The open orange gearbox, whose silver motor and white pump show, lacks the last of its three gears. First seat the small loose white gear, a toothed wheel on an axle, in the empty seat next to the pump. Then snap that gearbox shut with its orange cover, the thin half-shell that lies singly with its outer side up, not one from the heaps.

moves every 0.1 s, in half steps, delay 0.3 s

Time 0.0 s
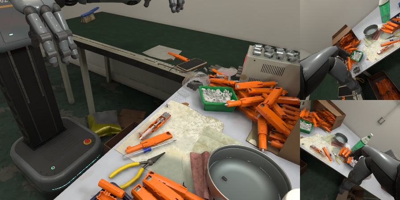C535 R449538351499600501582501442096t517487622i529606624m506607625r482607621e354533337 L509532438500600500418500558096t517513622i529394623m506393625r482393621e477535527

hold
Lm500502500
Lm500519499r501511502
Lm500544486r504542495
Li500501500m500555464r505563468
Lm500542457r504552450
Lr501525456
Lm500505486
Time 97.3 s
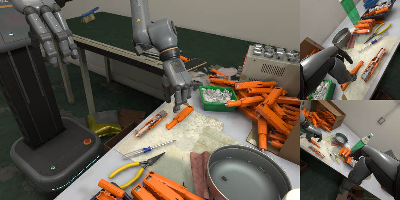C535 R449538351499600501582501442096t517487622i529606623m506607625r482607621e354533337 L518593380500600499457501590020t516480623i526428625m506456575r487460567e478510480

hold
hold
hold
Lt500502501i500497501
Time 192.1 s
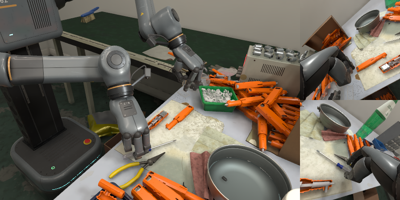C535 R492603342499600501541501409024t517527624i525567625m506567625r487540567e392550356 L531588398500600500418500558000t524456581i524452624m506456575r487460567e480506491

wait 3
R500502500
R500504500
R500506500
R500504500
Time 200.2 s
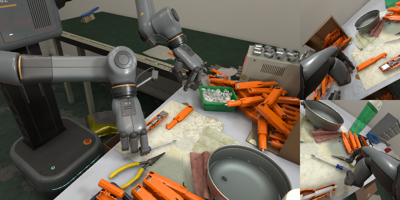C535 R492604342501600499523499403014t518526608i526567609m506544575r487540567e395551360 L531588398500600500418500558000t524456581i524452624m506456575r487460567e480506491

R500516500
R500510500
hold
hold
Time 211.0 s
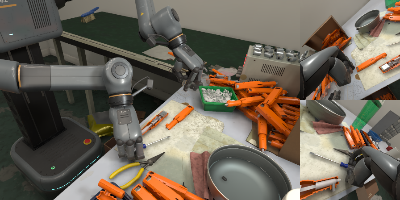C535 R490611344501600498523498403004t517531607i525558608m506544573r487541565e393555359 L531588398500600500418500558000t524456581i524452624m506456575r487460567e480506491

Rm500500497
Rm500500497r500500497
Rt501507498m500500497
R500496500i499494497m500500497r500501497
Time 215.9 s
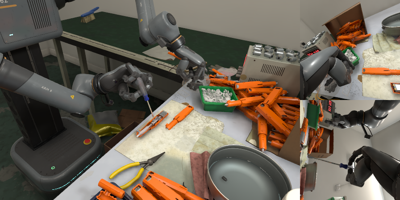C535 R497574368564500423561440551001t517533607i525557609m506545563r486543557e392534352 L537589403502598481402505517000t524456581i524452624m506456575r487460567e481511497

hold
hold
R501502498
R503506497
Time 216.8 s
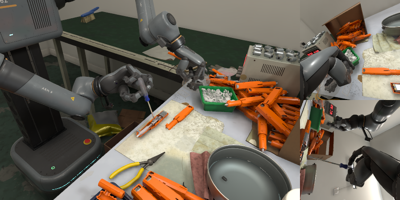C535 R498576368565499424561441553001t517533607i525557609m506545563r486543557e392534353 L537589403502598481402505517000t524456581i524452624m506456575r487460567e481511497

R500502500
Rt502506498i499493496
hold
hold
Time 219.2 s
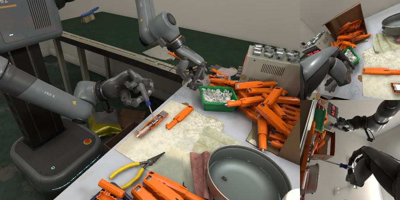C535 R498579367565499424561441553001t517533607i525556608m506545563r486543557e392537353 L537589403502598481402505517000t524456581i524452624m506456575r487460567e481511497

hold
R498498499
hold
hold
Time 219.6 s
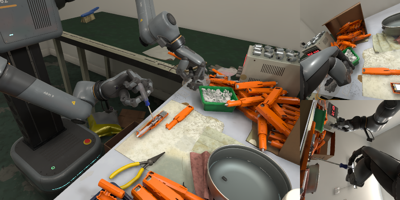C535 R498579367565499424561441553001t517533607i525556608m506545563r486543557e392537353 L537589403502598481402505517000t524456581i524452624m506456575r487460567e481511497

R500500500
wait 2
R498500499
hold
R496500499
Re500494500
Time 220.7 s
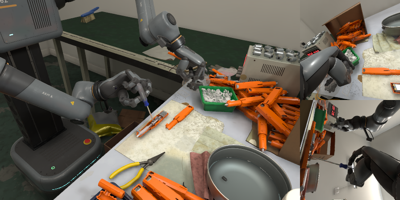C535 R497579367565499424561441553001t517533607i525556608m506545563r486543557e392536353 L537589403502598481402505517000t524456581i524452624m506456575r487460567e481511497

hold
hold
hold
hold
R497500501
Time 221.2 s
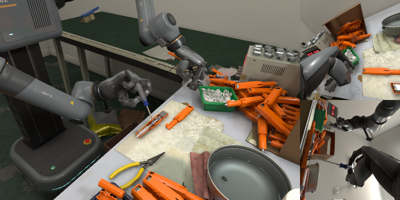C535 R497579367565499424561441553001t517533607i525556608m506545563r486543557e392536353 L537590403502598481402505517000t524456581i524452624m506456575r487460567e481511497

hold
R497498501
R497498501
hold
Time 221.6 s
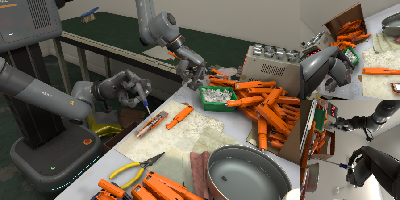C535 R496579367565499424561441553001t517533607i525556608m506545563r486543557e392536352 L537589403502598481402505517000t524456581i524452624m506456575r487460567e481511497

hold
hold
R498500499
R497500497
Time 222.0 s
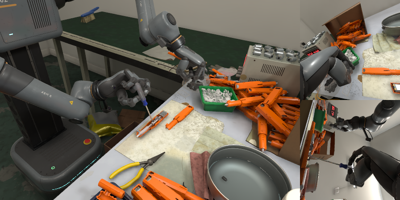C535 R496578367565499424561441553001t517533607i525556608m506545563r486543557e392536352 L537589403502598481402505517000t524456581i524452624m506456575r487460567e481511497

R495500496
hold
R496500501
R496500501
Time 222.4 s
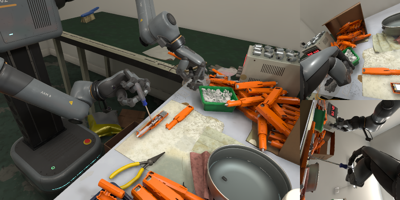C535 R496578367565499424561441553001t517533607i525556608m506545563r486543557e391535352 L537589403502598481402505517000t524456581i524452624m506456575r487460567e481511497

hold
hold
hold
hold
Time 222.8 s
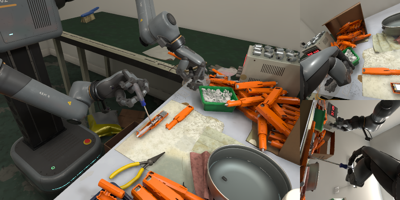C535 R495578367565499424561441553001t517533607i525556608m506545563r486543557e391535352 L537589403502598481402505517000t524456581i524452624m506456575r487460567e481511497

R499502502
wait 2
R502500501
R501500503
R501500503
R501500503
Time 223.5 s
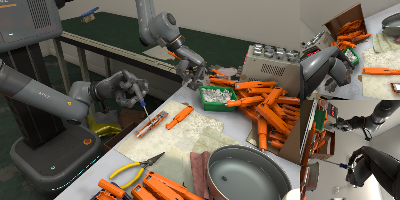C535 R495579367565499424561441553001t517533607i525556608m506545563r486543557e391536352 L537589403502598481402505517000t524456581i524452624m506456575r487460567e481511497

R501500503
R501500503
hold
R502500501
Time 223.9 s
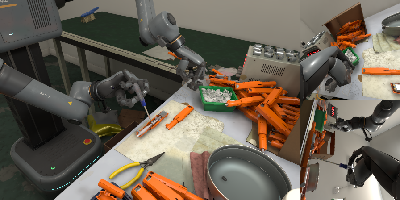C535 R495579367565499424561441553001t517533607i525556608m506545563r486543557e391536352 L537589403502598481402505517000t524456581i524452624m506456575r487460567e481511497

hold
hold
hold
hold
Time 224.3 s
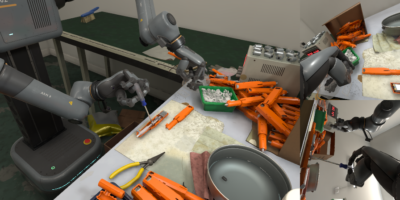C535 R495579368565499424561441553001t517533607i525556608m506545563r486543557e391536352 L537589403502598481402505517000t524456581i524452624m506456575r487460567e481511497

hold
hold
hold
hold
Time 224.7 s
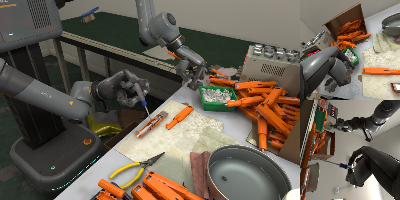C535 R496579368565499424561441553001t517533607i525556608m506545563r486543557e391536352 L537589403502598481402505517000t524456581i524452624m506456575r487460567e481511497

R501500503
hold
R501500503
hold
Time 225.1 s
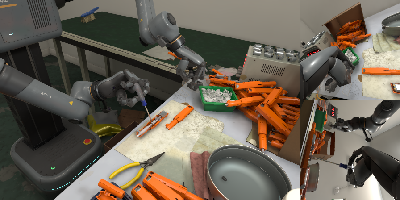C535 R496579368565499424561441553001t517533607i525556608m506545563r486543557e391536352 L537589403502598481402505517000t524456581i524452624m506456575r487460567e481511497

hold
hold
R500496500
R500492500
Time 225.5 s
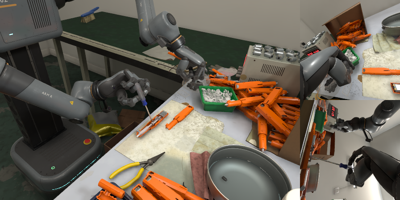C535 R496579368565499424561441553001t517533607i525556608m506545563r486543557e392536353 L537589403502598481402505517000t524456581i524452624m506456575r487460567e481511497

R502492501499500502500
R504494501498500506500
R506494502497500508500
R507494504497500509500
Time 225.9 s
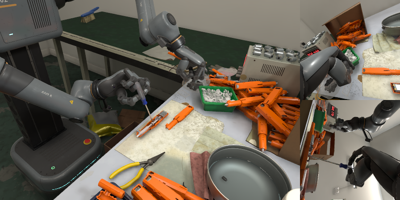C535 R496578368565499424561441553001t517533607i525556608m506545563r486543557e391536352 L537589403502598481402505517000t524456581i524452624m506456575r487460567e481511497

R507494504494500511500e506478502
R509494503494498511500
R509496505496498511500
R508496503496500511500
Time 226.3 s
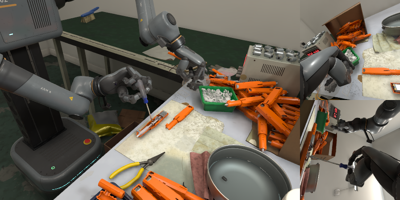C535 R497577369565501424565447555001t517533607i525556608m506545563r486543557e392532352 L537590403502598481402505517000t524456581i524452624m506456575r487460567e481511497

R504496501
hold
hold
hold
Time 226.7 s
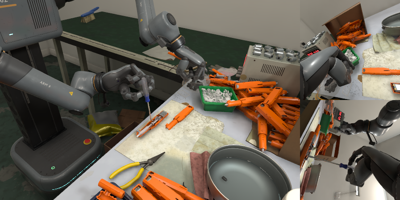C535 R499576369566504425568454557001t517533607i525556608m506545563r486543557e392529352 L537589403502598481402505517000t524456581i524452624m506456575r487460567e481511497

R500502500
R500504500
R500504500
R500504500
hold
R501502503
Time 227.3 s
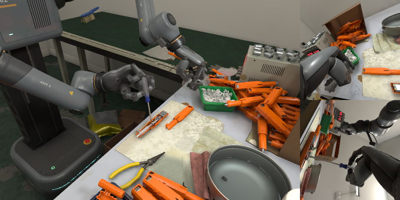C535 R499577370565504425568453557001t517533607i525556608m506545563r486543557e392529352 L537589403502598481402505517000t524456581i524452624m506456575r487460567e481511497

hold
hold
R501500503
hold
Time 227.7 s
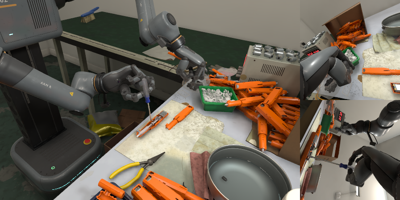C535 R499577370566504425568453557001t517533607i525556608m506545563r486543557e392530352 L537589403502598481402505517000t524456581i524452624m506456575r487460567e481511497

hold
R502500501
hold
R499500502
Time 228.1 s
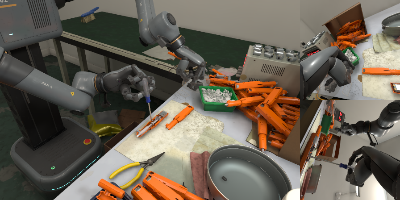C535 R500577370565504425568453557001t517533607i525556608m506545563r486543557e393530353 L537589403502598481402505517000t524456581i524452624m506456575r487460567e481511497

hold
hold
hold
hold
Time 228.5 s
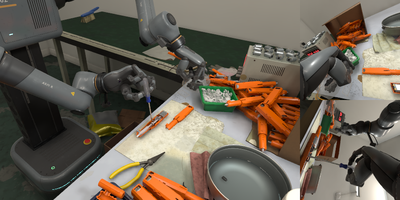C535 R500577370566504425568453557001t517533607i525556608m506545563r486543557e393530353 L537589403502598481402505517000t524456581i524452624m506456575r487460567e481511497

hold
hold
R499500502
hold
R497500501
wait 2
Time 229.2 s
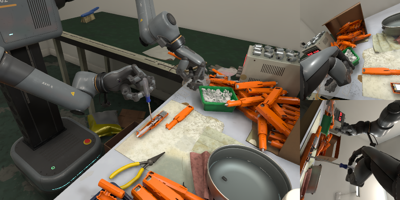C535 R500577371566504425568453557001t517533607i525556608m506545563r486543557e393530353 L537589403502598481402505517000t524456581i524452624m506456575r487460567e481511497

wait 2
R498498499
R496494499
R495490496
R495486496
R495484496
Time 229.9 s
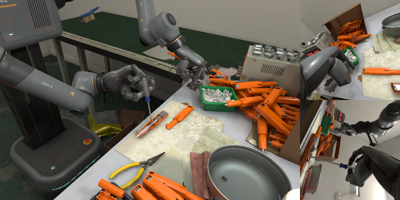C535 R499577370565504425568453557001t517533607i525556608m506545563r486543557e392530352 L537590403502598481402505517000t524456581i524452624m506456575r487460567e481511497

R496484494
R497486495t502505499
R499490497
hold
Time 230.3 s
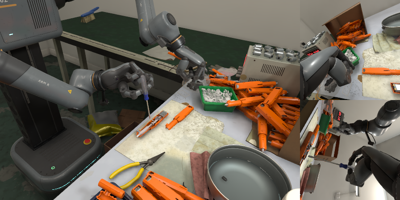C535 R498574369566504425568453557001t517533607i525556608m506545563r486543557e390528351 L537589403502598481402505517000t524456581i524452624m506456575r487460567e481511497

hold
hold
R493502489500496500500 L496492501505512497500
R486502478500492500500e483484488 L494486500510526497500e496480501
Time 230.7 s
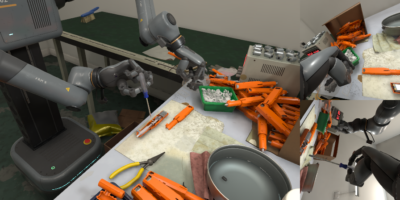C535 R498572369566504425568453557002t517533608i525556608m506545563r486543557e390527351 L537589403502598481402505517000t524456581i524452624m506456575r487460567e481511497

R483500475500488500500 L494484498512530496500e495480503
R485500476500488500500 L492482497512530496500e496482501
R487502477499490502500 L494484500512530496500e496482501
R487502477500490500500 L494484500512530496500e497488503
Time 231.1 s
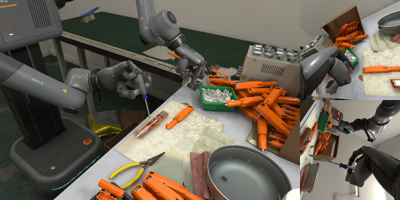C535 R496573366569504427566453559002t517533608i525556608m506545563r486543557e387524348 L536588403502599485405506530000t524456581i524452624m506456575r487460567e480508498

R485502476500488500500 L490488499511530498500e497490501
R485500476500488500500 L487492496510530497500e496486501
R485500476500490500500 L483498494505530497500e497490503
R487502477500492500500 L481504494502530501500e500498506
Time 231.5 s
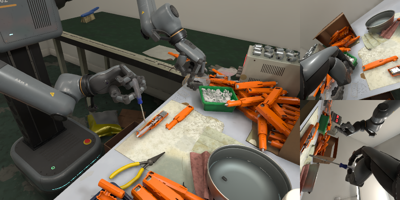C535 R494573362574504433561454564002t517533608i525556608m506545563r486543557e383522346 L535585403503600493413506549000t524456581i524452624m506456575r487460567e480505498

R492500487500494500500 L479508493502532501500
L478510490500532500500
L478510490500532500500
L478508490500532500500
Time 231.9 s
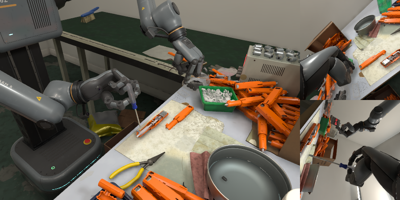C535 R490573356579504439555454569002t517533608i525556608m506545563r486543557e379519344 L531584402503600498429504570000t524456581i524452624m506456575r487460567e479503499

L476508490500532500500
L476510490500532500500
L478510490500532500500
L477510492500532500500
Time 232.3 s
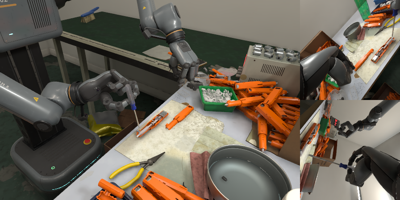C535 R490573356580504440555454570002t517533608i525556608m506545563r486543557e379519344 L526586400502600497448504586000t524456581i524452624m506456575r487460567e479504499

Rt501506497 L477508492500534500500
L477508492500534500500
L478510490500532500500
L478510490502532501500
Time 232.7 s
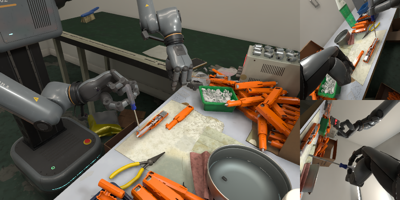C535 R490573356580504440555454569002t517533608i525556608m506545563r486543557e379519344 L520589398501600496471504596000t524456581i524452624m506456575r487460567e480507499

L477510492502534501500e505528491
L475510492500534500500
L478510490500532500500
R500500500 L480510491500530500500
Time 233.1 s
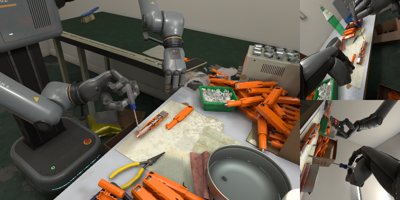C535 R490573356580504440555454569002t517533607i525556608m506545563r486543557e379519344 L515591396500600497495503600000t524456581i524452624m506456575r487460567e482514498

L487506494500518500500
hold
hold
hold
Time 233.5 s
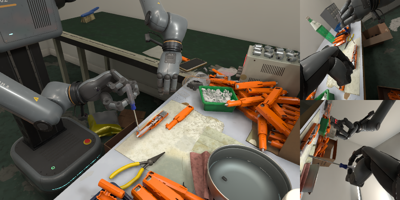C535 R490573356580504440555454569002t517533607i525556608m506545563r486543557e379520344 L511593394499600496518504598000t524456581i524452624m506456575r487460567e483520496

Lt502498501i500495501m500500501
Lt512488506i503468505m500500515r500501506
Lt524473508i506436497m500471544r500493530
Lt530461503i508418476m500419542r497453551
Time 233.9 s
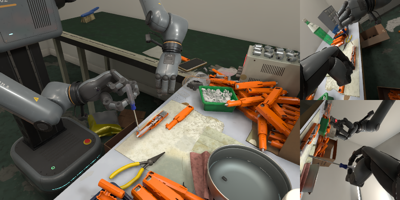C535 R490573356580504440555454569002t517533607i525556608m506545563r486543557e379520344 L511593394499600497519504598000t524456581i524452624m506456575r487460567e483520496

Lt524457492i507438470m500399513r492403528
Lt510465484m500423486r492410503
Lt500479488
Lt497493496i501495495m500493494r499487491
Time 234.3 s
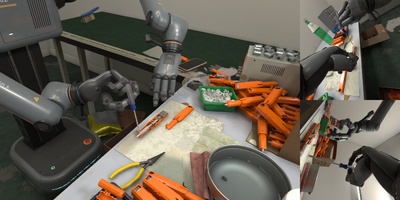C535 R490573356580504440555454569002t517533607i525556608m506545563r486543557e379520344 L511593394499600497519504598023t558419587i531373612m506386625r484416620e483520496

Lt497503505i500501501m500519511r501506505
Lt494512512i499512510m500574515r505552517
Lt486518516i498519514m500602478r508592491
Lt480520516i497522514m500580444r507586452
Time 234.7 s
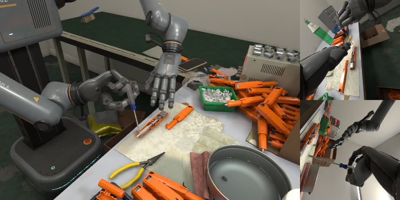C535 R490573356580504440555454569002t517533607i525556608m506545563r486543557e379520344 L511593394499600497519504598023t559400577i533362602m506357610r479365605e483520496

Lt483512508r503547444
Lt491505501i499510505
Lt495503499m500500493
Lr500500494
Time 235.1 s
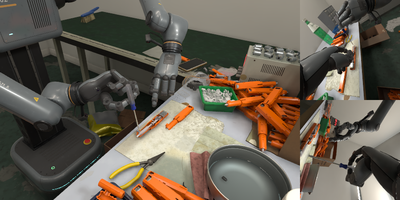C535 R490573356580504440555454569002t517533607i525556608m506545563r486543557e379520344 L511593394499600497519504598000t540420595i530385618m506460572r487463574e483520496

L495508496m500500499r500499495
L490520486m500500499
L487530481
L491530484
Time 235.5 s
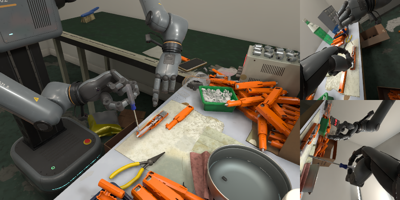C535 R490573356580504440555454569002t517533607i525556608m506545563r486543557e379520344 L510593393499600496519504598000t535422594i530390621m506460565r487463561e483520496

L493526489
L497522497
L498518499e500504494
Le500498494
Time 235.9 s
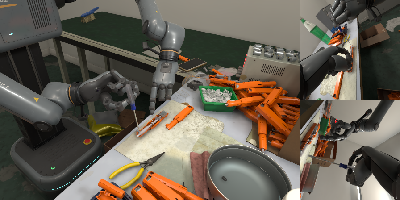C535 R490573356580504440555454569002t517533607i525556608m506545563r486543557e379520344 L508600390499600497519503598000t535423594i530390621m506460565r487462559e483523492

hold
hold
hold
hold
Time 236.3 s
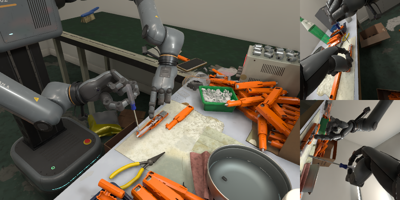C535 R490574356580504440555454569002t517533607i525556608m506545563r486543557e379520344 L508602390499600497519503598000t535423594i530390621m506460565r487462559e482524491

Lt500502503
Lt501519517
Lt501525521
Lt501525518
Lt500530515
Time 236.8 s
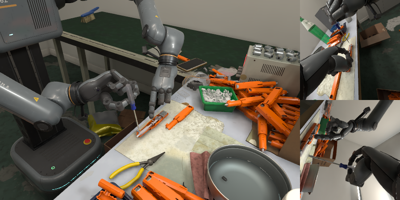C535 R490573356580504440555454569002t517533607i525556608m506545563r486543557e379520344 L508602390499600497519504598000t535427599i530390621m506460565r487462559e482523491

Lt499536512
Lt499537508
Lt498537502
Lt498532498
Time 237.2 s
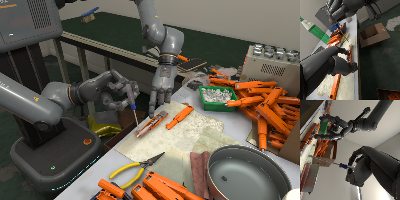C535 R490573356580504440555454569002t517533607i525556608m506545563r486543557e379520344 L508602390499600497519504598022t536463622i530390621m506460565r487462559e482523491

Lt498525497
Lt499516497
Lt499510497
hold
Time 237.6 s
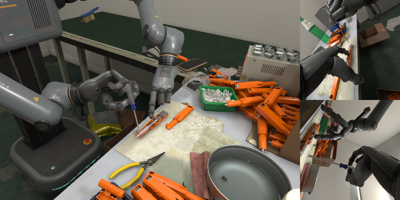C535 R490573356580504440555454569002t517533607i525556608m506545563r486543557e379520344 L508602390499600497519504598063t534505624i530390621m506460565r487462559e482523491

L500502500t500502499
L502502501
L501502503
L501502503
hold
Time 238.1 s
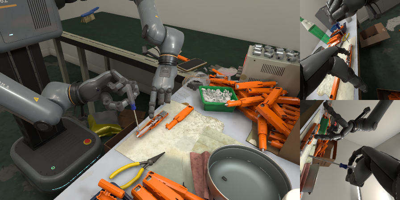C535 R490573356580504440555454569002t517533607i525556608m506545563r486543557e379520344 L508602390499600497519504598073t533515621i530390621m506460565r487462559e482524491

L502502501
hold
L500502500
L500502500
